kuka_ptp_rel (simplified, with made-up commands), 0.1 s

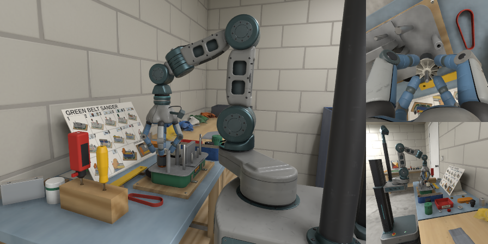R joints 51 -53 -9 130 -1 59 -19, 422 -123 134, 0 0 -100, 94 35 0, 46, tips 0 -32 157, 32 0 157, 0 33 157, -33 0 157. Torso joints 575. Base. Camera 61 627 370, 35 -92 -17, -94 -35 1

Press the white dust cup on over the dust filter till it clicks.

PTP_REL {A1 -0.15, A2 0.22, A3 -0.67, A4 -1.07, A5 -0.02, A6 1.72, A7 0.20}
GRIP(46.4)
SET_thumb({thumb_x 0.0, thumb_y -1.1, thumb_z 0.2})
